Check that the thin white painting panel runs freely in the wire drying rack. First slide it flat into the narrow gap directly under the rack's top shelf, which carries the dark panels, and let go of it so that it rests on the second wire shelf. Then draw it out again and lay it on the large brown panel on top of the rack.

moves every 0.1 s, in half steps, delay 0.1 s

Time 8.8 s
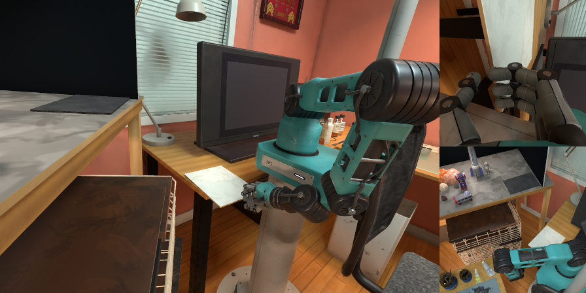C520 R530592404445536575479407530017t500453622i519485599m500485599r481485599

R500500500
R497502503
R491504510t500502500
R484508521t500504499
R477508531t500503499
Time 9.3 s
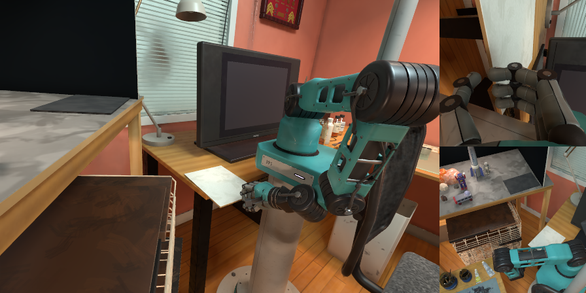C520 R528593406446537576479407530016t500455621i519485599m500485599r481485599

R474508534t500502499
R477508531t500503499
R481508526
R487506517
R494504509
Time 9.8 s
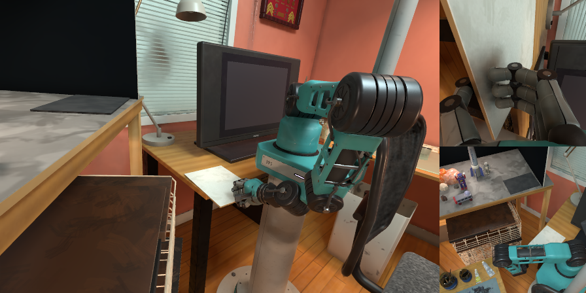C520 R523595414446537576479407530012t500459620i519485599m500485599r481485599

hold
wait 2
Rt500507499
Rt500520500
Rt500523499
Rt500522498
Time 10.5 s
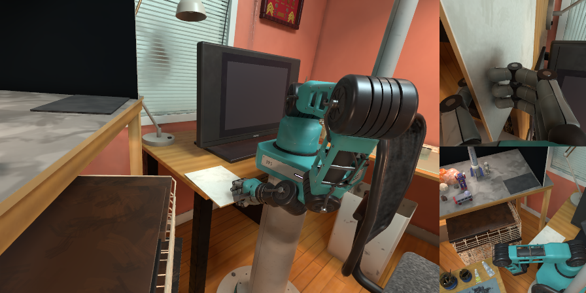C520 R523595414446537575478407530000t500472620i519485599m500485599r481485599

Rt500522496
Rt500522495i500499498r500499499
Rt500522495i500497497m500498499r500497497
Rt500522494i500495494m500495497r500495495
Rt500522494i500493492m500493495r500493493
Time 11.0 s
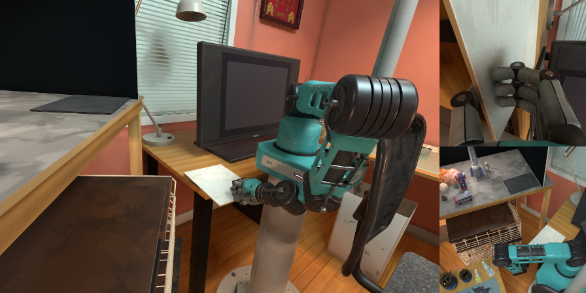C520 R523595414446537575478407530000t500477622i519488600m500487600r481488600

hold
Ri500493493m500493494r500493493
hold
R500498500
R500490500
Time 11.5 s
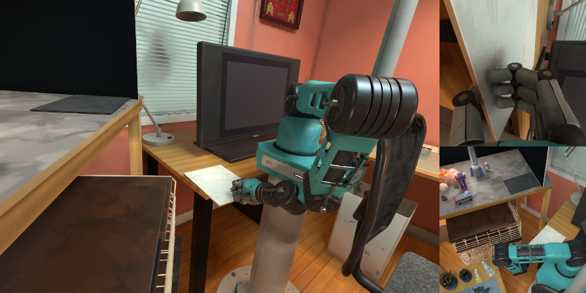C520 R523595414446537575478407530000t500475623i519485597m500486600r481485598

R500478500
R500462500503500503500
R500448500
R500442500503500503500
R500444500
